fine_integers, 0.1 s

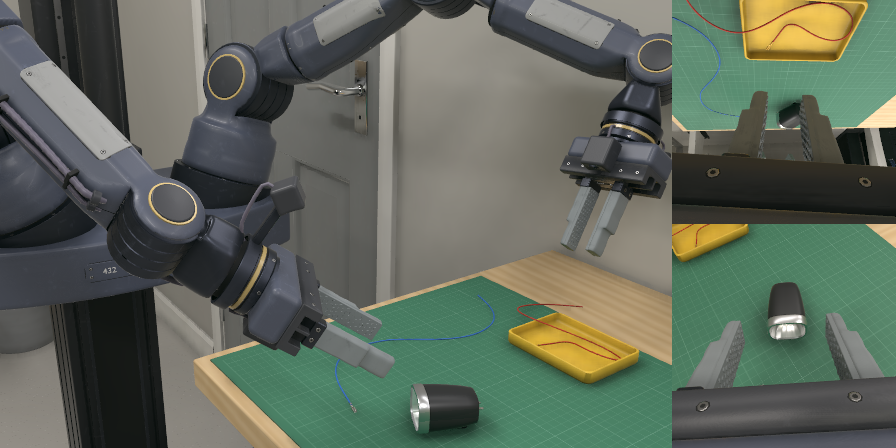R 626 26 93, 40 74 -54, 88 -47 0, 62. L 609 339 121, 11 -58 -80, 99 3 11, 24. Camera 1141 -358 442, -78 52 -34, 56 83 0
62594,2623,9343,-20541,-12352,-11199,6199,60944,33940,12131,18229,18204,-4815,2425

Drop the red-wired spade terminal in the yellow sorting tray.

done
